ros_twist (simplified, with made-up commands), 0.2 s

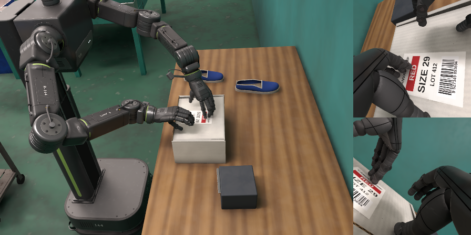R 533 -252 143, 66 0 -76, 76 0 66, 46, tips 12 10 104, 17 68 106, 3 69 105, -11 69 102, -23 71 92. L 572 -152 133, -9 11 -99, -64 76 14, 81, tips 13 11 103, 17 -89 104, 3 -92 104, -11 -90 102, -24 -88 86. Base. Camera 667 -1109 895, -15 76 -64, 99 10 -10

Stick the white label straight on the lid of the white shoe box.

right_twist: {linear: {x: 0.002, y: -0.002, z: -0.011}, angular: {x: 0.00, y: 0.00, z: 0.00}}
right_gripper: {position: 0.046}
right_thumb: {thumb_x: 0.000, thumb_y: 0.000, thumb_z: 0.000}
right_index: {index_x: 0.000, index_y: 0.000, index_z: 0.000}
right_middle: {middle_x: 0.000, middle_y: 0.000, middle_z: 0.000}
right_ring: {ring_x: 0.000, ring_y: 0.000, ring_z: 0.000}
right_little: {little_x: 0.000, little_y: 0.000, little_z: 0.000}
left_twist: {linear: {x: -0.027, y: 0.002, z: 0.000}, angular: {x: 0.00, y: 0.00, z: 0.00}}
left_gripper: {position: 0.081}
left_thumb: {thumb_x: 0.000, thumb_y: 0.000, thumb_z: 0.000}
left_index: {index_x: 0.000, index_y: 0.000, index_z: 0.000}
left_middle: {middle_x: 0.000, middle_y: 0.007, middle_z: 0.001}
left_ring: {ring_x: 0.000, ring_y: 0.000, ring_z: 0.000}
left_little: {little_x: 0.000, little_y: 0.000, little_z: 0.000}
cmd_vel: {linear: {x: 0.000, y: 0.000}, angular: {z: 0.00}}
